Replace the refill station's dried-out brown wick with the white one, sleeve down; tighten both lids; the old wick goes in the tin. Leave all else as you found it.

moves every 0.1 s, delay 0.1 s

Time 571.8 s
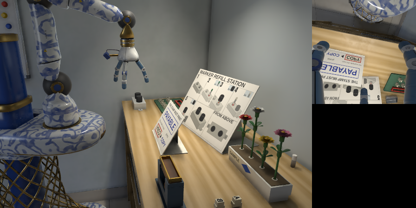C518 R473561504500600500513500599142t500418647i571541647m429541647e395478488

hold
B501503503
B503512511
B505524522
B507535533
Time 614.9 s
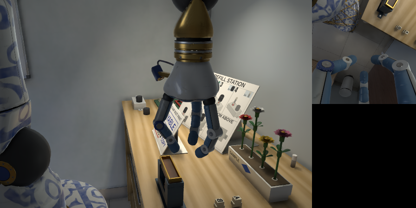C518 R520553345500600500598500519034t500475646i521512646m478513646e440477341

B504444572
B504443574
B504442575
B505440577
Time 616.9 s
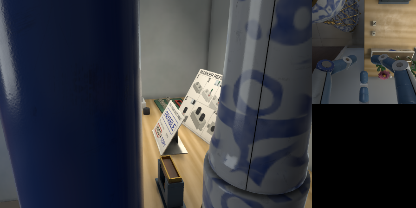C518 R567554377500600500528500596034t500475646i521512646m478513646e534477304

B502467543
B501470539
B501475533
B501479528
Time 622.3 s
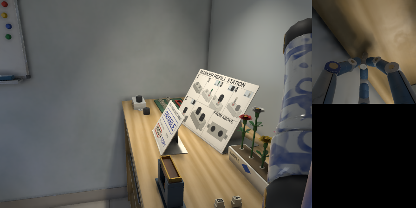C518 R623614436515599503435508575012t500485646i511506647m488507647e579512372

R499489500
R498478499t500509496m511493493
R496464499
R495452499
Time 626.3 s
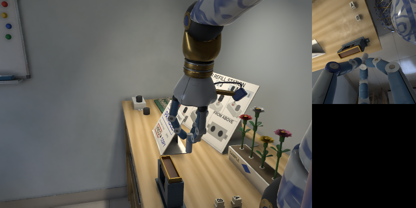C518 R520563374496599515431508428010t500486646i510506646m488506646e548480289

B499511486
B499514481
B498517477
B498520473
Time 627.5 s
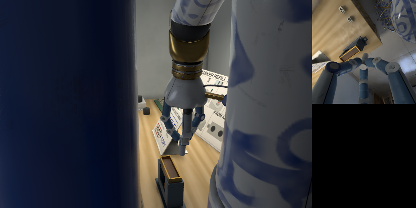C518 R515563371500599516413508451010t500486646i510506646m488506646e515480282

B497542443
Rt500510495i492494495 B497544440
B497546438
B497547436
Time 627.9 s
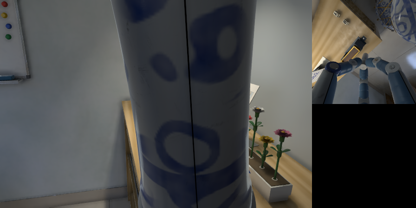C518 R512563370503599515406508467010t500486646i511506646m488506646e496480283

B497548434
B498549433
B497551431
B497551431
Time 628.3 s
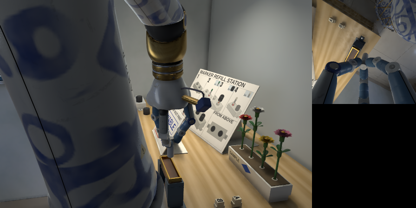C518 R508563370506599515401508486010t500486646i511506646m488506646e474480287

B497552430
B497551430
B497552429
B497551430
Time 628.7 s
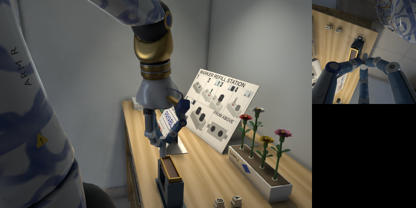C518 R504563370509599513400508505010t500486646i511506646m488506646e458480294

B497551430
B497551431
B497550433
B497549432
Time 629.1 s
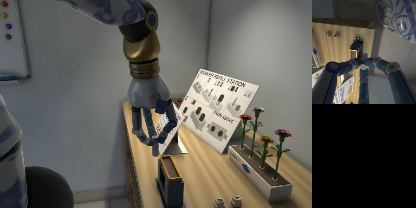C518 R499563372511599511404508528010t500486646i511506646m488506646e435480311

B497548434
B497547436
B497545439
B497543442
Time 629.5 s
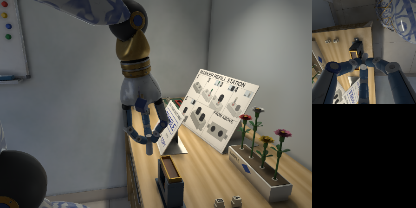C518 R496563373513599508411508545010t500486646i511506646m488506646e424480323

B498541444
B498539446
B497538449
B497535452
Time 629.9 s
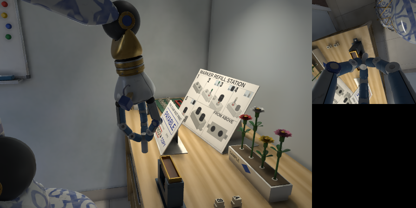C518 R494563376515599506421508561010t500486646i511506646m488506646e412480342

B497533455
B497530459
B498528462
B498525467
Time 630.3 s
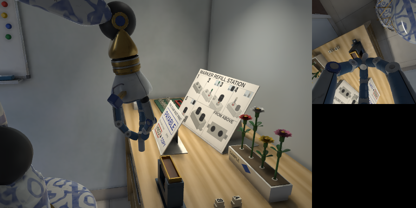C518 R492563378515599504430508571010t500486646i511506646m488506646e406480355

B498521471
B498518474
B498516478
B499513483
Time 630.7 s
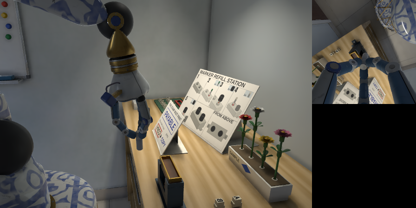C518 R491563379515599502437508577010t500486646i511506646m488506646e404480363

B499510487
B499506491
Rt499510495i492495496 B500503495
B500502499
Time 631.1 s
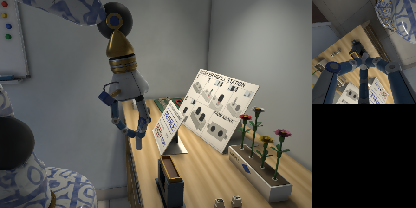C518 R490563380516599502439508579010t500486646i511506646m488506646e403480366

B500504500
B500509500
B501513500
B501517500
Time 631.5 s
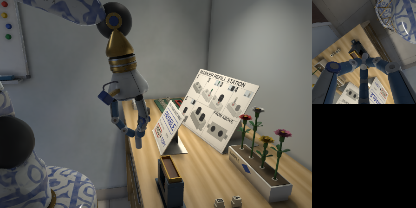C518 R490563383516599502439508579010t500487646i511506646m488506646e403480370

B501521500
B501525500
B501529500
B501533500
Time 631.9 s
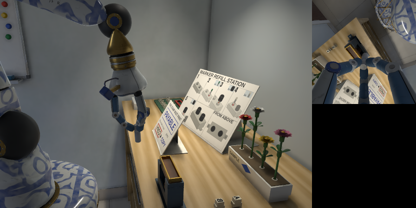C518 R489563393516599502439508579010t500487646i511506646m488506646e401480380

B502536500
B502540500
B502543500
B502545500
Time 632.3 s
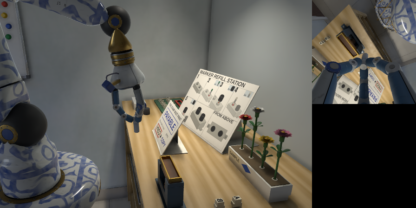C518 R487563409515599502439508579010t500487646i511506646m488506646e399480397

B502548500
B502550499
B502551499
B502553500
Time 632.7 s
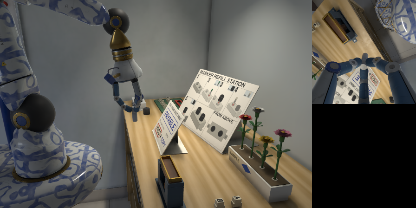C518 R484563430516599502440508579010t500487646i511506646m488506646e396480419

B503554500
B503555500
B502556500
B502555500
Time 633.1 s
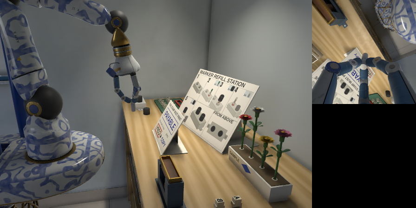C518 R481563454515599502440508579010t500487646i511506646m488506646e392480443

B503555500
B503555499
B502554499
B502553500
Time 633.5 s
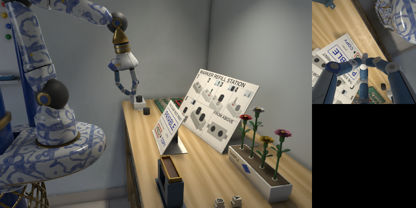C518 R478563475516599502440508579010t500487646i511506646m488506646e390480461

B502552500
B502549500
B502547500
B502544500
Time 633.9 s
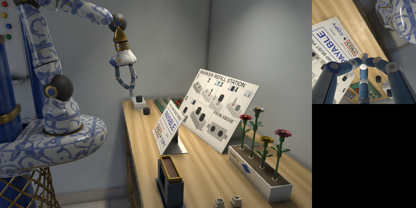C518 R474563500516599502440508579010t500487646i511506646m488506646e386480488

B502542500
B502538500
B502536499
B501532499
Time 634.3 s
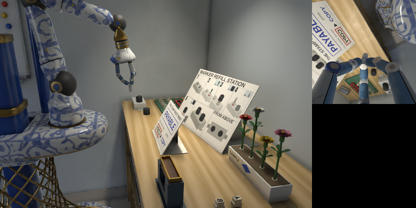C518 R472563517516599502440508579010t500487646i511506646m488506646e384480505

B501528500
B501525500
B501520500
B501516500
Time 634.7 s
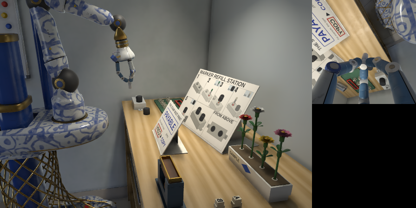C518 R470563529516599502440508579010t500487646i511506646m488506646e382480516

B501512500
B500507500
B500503500
hold
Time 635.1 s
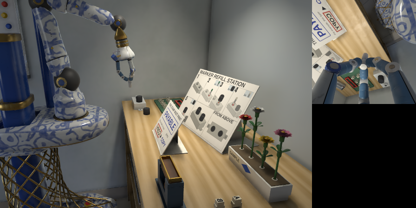C518 R469563534516599502440508579010t500487646i511506646m488506646e382480520

hold
hold
hold
R501504510500499500500
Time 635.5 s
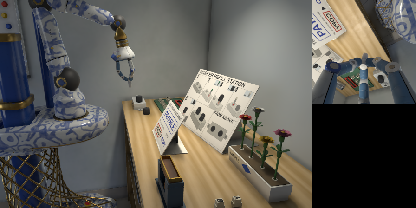C518 R470563533516599502440508579010t500487646i511506646m488506646e382480520

R501508522500498500500
R502513535500497500500t499511494i492496495
R503517546500496501500t499511494i491495495
R504521553500495501500t499512494i489494494m512490493
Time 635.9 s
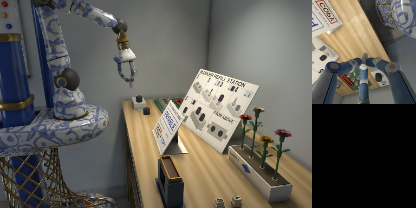C518 R470569548515599502436508577010t500487646i511507646m488507646e390478519

R504522556500495500500t499513493i487492493m514489491
R503522557501495500500t499514493i487492492
R503522558502495501500t499513493i487492492
R503522559501495501500t499513493
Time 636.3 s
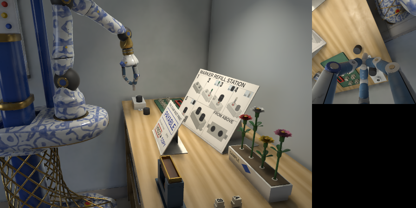C518 R471577569514599502432508572010t500487646i510507646m488507647e405477520

R503521559501495500500
R503518560501495500500
R503515560501495500500
R503512559502495500500
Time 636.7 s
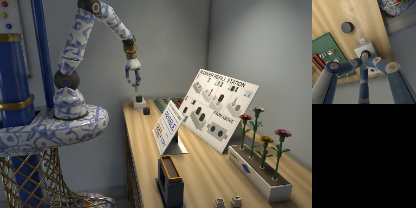C518 R472587598512599503426507567010t500487646i510507646m488507647e434486531

R502510556502495500500
R501513545501496499500
R501517532501497499500
R501519517
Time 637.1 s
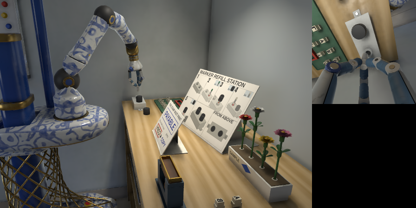C518 R472593618511599504422506562010t500487646i510507646m488507647e444495544

R501519505
R501512500
hold
hold
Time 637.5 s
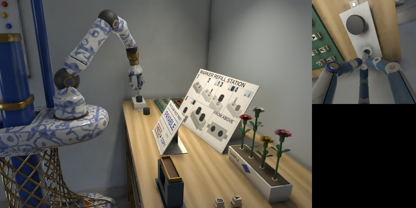C518 R472598619511599505422506562010t500487646i510507646m488507647e446497546

hold
R499500499t499513493m515489490
R497501498
R496502497
R497504498
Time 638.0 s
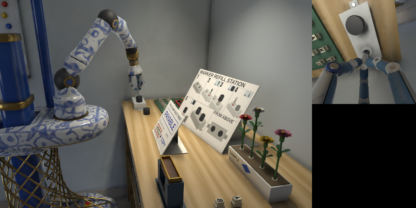C518 R471598619512599505422506562009t500487646i510507646m488507646e445497546

R499505500
R500506500
R500505500
R500505500
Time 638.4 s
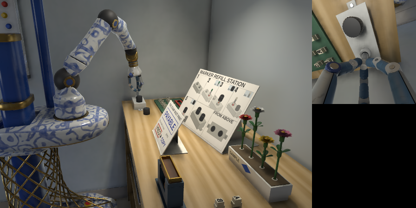C518 R471601619511599505422506562009t500487646i510507646m488507646e446498547

R500506500
R500506500
R500505500t499510495i492494496m512491493
R500505500t499509495i493495496m511492493
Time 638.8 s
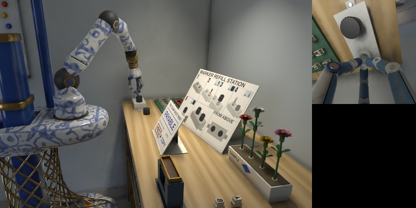C518 R471603619511599505422506562009t500487646i510506646m488507646e447499548

R500505500t499510495
R500505500t499510495
R500506500
R500506500
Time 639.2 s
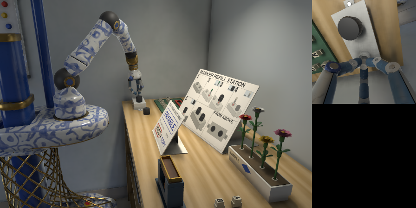C518 R471606619511599505422506562010t500487646i511506646m489507646e447499548

R500505500
R500505500
R500505500
R500500500t499511494i491494495m512491492
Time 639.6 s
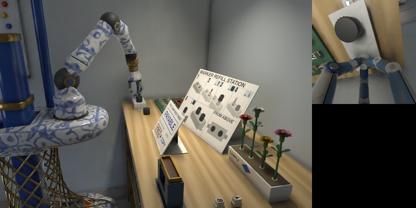C518 R471608618511599505422506562010t500487646i511506646m488507646e448500549

Rt499512494i490494495m513490492
Rt499512494
Rt499512494
Rt499512494
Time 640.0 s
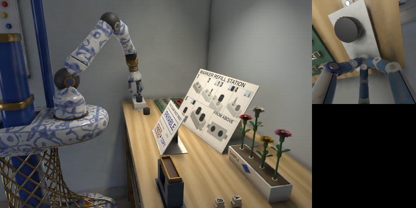C518 R471608618511599505422506562010t500487646i511506646m488507646e448500549

hold
Rt499509496i492495496m511492494
R500500501500499500500t500504499i497498499m504497498
R500500501500498500500t500499500i501500500m499500500
R500500500500497500500i501501500m499501500
R500500500500497500500t500499499i502501500m498501500
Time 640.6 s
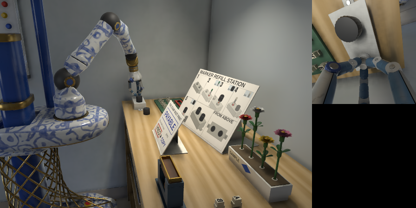C518 R471608619511599505420506560012t500485647i512506646m487507647e448500549

R500500500499498500500t500498499i502502500
R500500500499498500500t500495499i505504500m495503499
R500496500500498500500t500488500i512507500m491505499
R500490500500497500500t500485501i519511500m487508500
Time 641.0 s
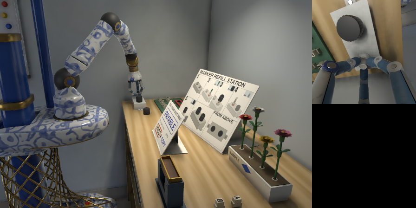C518 R471608619511599504419507558017t500483646i513508646m486508647e448500549

R500482498499496501500t500487501i515508501m488507501
R502476496498495502500i508504501
R505481487498493502500
R509489476498493502500m498501500
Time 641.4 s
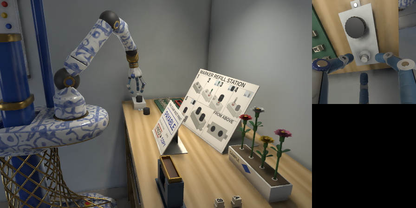C518 R471599617509599504414506551051t500467647i530517647m472516647e447497544

R513495463498491502500i499500500
R517498453498490503500
R519500448498489504500
R519500447498489503500
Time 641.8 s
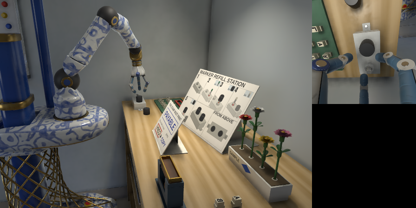C518 R478597600506600503408504539051t500466647i530517647m471517647e448493531

R519501448498489503500
R517504452498489503500
R513513464498490503500
R509522476498490502500
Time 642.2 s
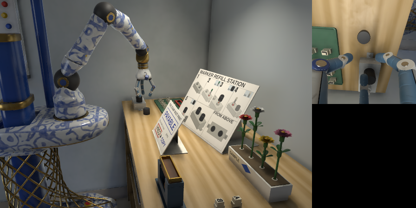C518 R486599579501600501403501523051t500466647i529517647m471517647e449492519

R504524488499492501500
R501520496499495500500
R500511499
hold
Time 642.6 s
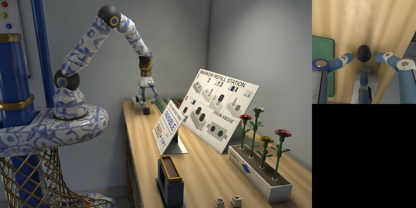C518 R487608574499600500401499512051t500466647i529517647m471517647e454495519

R500500500
hold
R500501500
R500509499
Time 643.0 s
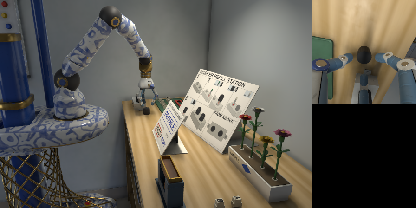C518 R487609574500600500401500513051t500466647i529517647m471517647e454496519

R499519499
R499521499
R500518500501500499500
R500510500501500499500
